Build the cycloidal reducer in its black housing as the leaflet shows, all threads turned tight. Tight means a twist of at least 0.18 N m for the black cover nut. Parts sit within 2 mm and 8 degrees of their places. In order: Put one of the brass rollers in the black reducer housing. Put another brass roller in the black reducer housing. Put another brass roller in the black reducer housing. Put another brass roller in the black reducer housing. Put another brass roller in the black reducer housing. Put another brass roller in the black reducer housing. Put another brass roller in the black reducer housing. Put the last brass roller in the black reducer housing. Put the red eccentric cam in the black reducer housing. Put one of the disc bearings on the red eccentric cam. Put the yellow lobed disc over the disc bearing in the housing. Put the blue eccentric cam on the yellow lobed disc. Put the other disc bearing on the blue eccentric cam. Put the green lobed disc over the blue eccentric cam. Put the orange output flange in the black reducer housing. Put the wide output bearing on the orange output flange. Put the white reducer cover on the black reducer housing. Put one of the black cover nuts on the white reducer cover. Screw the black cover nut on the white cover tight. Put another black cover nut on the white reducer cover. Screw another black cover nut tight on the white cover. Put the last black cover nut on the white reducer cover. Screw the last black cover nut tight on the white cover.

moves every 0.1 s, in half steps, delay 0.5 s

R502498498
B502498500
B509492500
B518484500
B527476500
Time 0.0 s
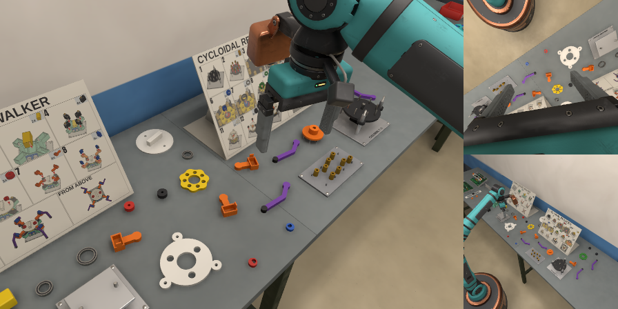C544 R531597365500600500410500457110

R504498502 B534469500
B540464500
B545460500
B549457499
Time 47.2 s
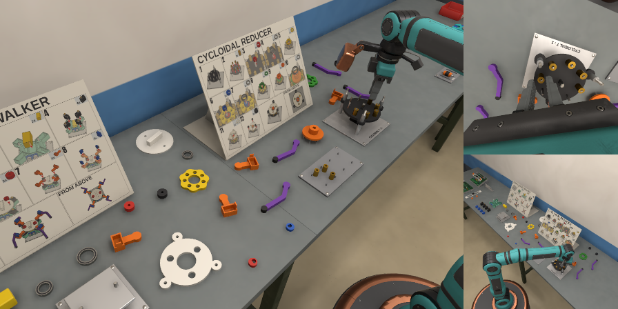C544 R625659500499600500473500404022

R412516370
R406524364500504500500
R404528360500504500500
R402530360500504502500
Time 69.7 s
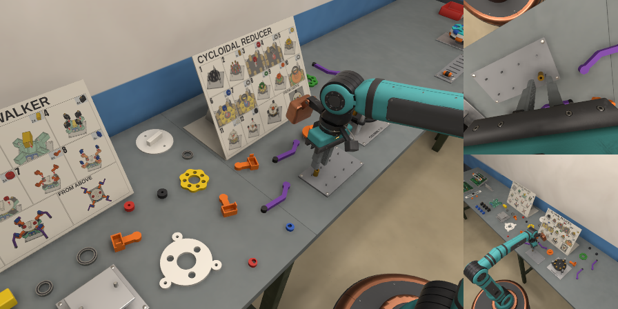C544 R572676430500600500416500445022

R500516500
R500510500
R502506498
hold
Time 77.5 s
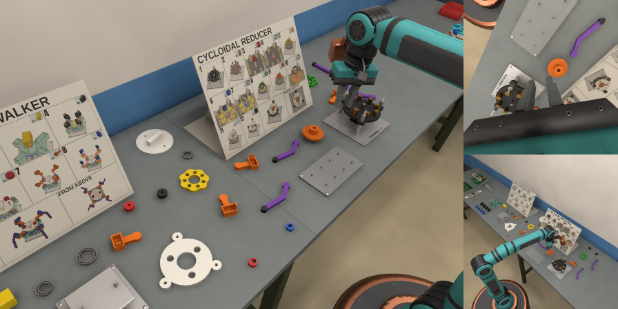C544 R584652458501600500400501501022

R414516356498556500500
R412516356498556502500
R414516356500556502500
R414516356500554502500
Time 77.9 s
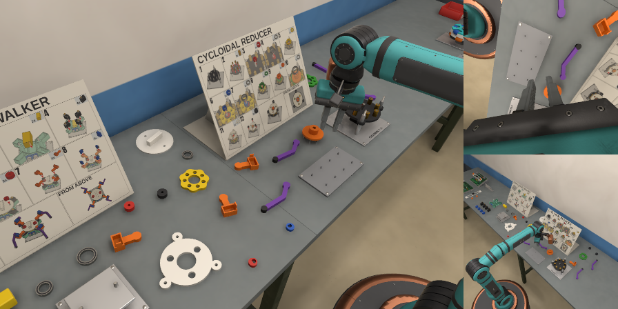C544 R570655435500600501405500531022

R414516356498552502500
R412516358498550502500
R412516358498548500500
R414518358498546500500
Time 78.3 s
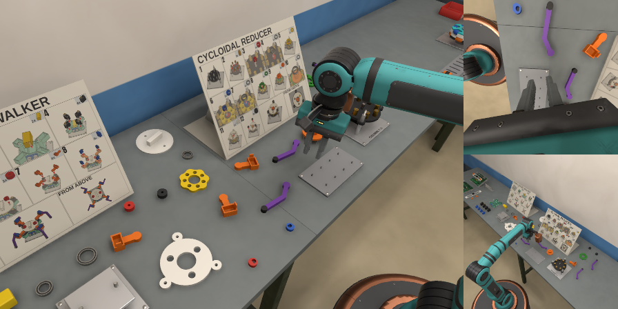C544 R556658412500600501419500559022

R418526365498542500500
R424532373498538502500
R436544393498532502500
R450554413498526502500
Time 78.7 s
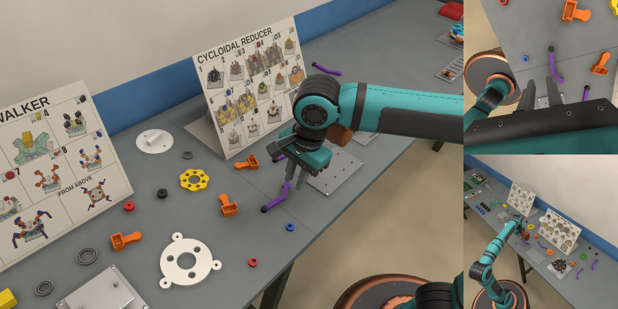C544 R544660392500600501437499578022

R465558443498520502500
R481554466498514500500
R492536484498508500500
hold
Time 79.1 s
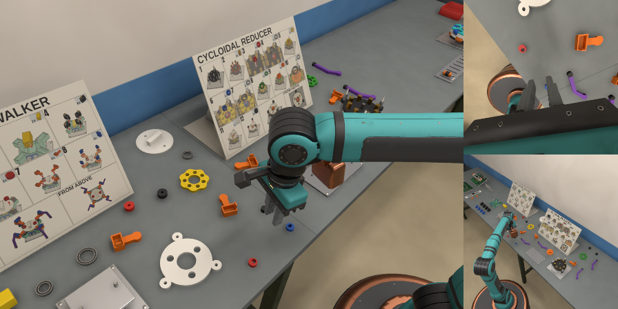C544 R531665371501600501457499590022

hold
hold
R502498500
hold
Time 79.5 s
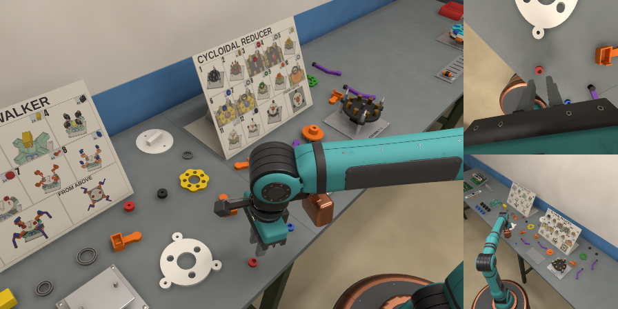C544 R525674361500600501468500595022

R502504500500500500508
R502512500
R502526498
R502536498
R502540498
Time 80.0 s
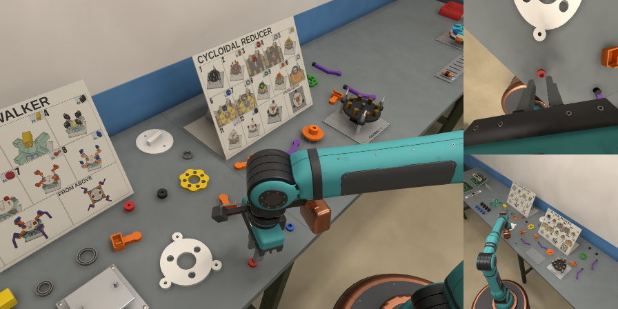C544 R525675361500600500469500595022

R502538500
R502532500
R502524500
R502514500
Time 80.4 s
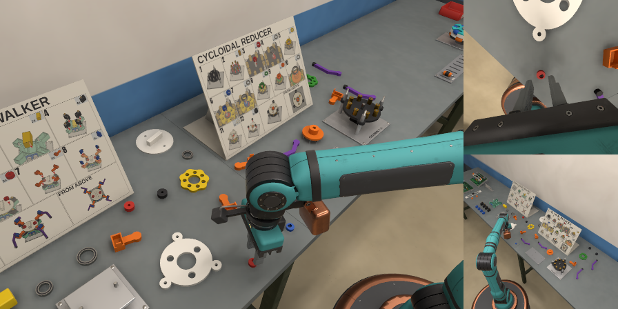C544 R525678361501600500469500595030

hold
hold
R502500498
hold
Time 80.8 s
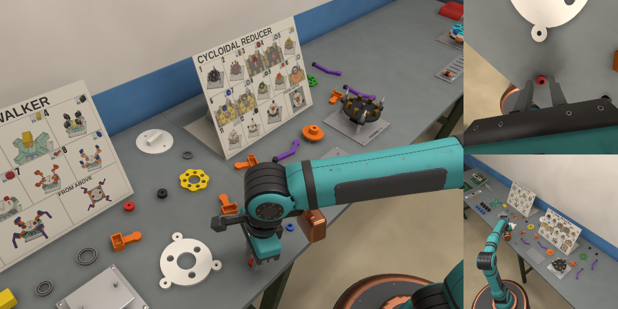C544 R525685361500600500469500595030

R502498498
R502498500500500502470
hold
hold
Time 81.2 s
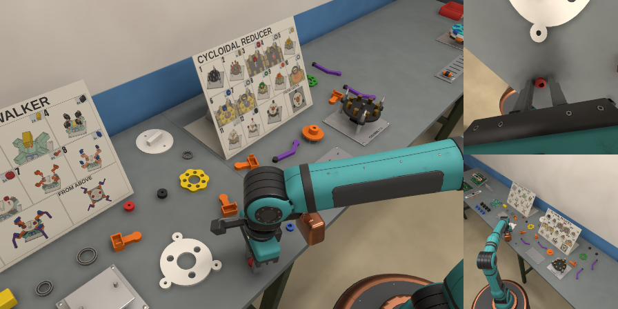C544 R525686361500600500469500595030

R502496498500500500500
hold
hold
hold
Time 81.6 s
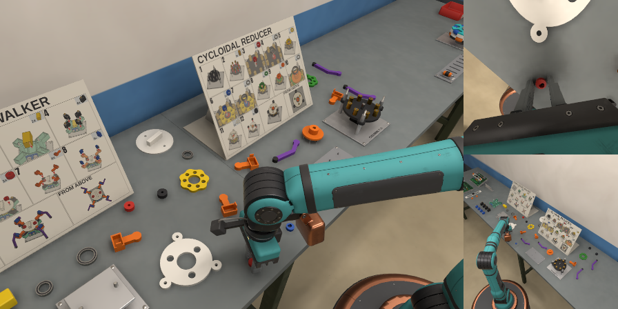C544 R525686361500600500469500595019

R502480500
R502458500
R504430500500496500500
R506410504500492500500
R514408514500484500500
